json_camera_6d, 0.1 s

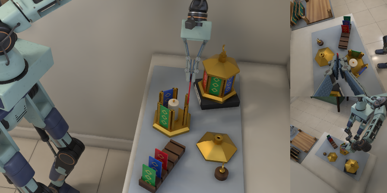R 152 -68 1234, -9 98 16, -99 -10 10, 3. Base. Camera 1073, 0 -71 -71
{"arm": {"position": [0.152, -0.068, 1.234], "rotation": [-0.117, 0.151, -0.982, -0.989, -0.104, 0.102], "gripper": 0.003}, "base": [0.000, 0.000, 0.000]}

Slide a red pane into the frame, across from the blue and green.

{"arm": {"position": [0.152, -0.064, 1.238], "rotation": [-0.116, 0.151, -0.982, -0.989, -0.104, 0.101], "gripper": 0.000}, "base": [0.000, 0.000, 0.000]}
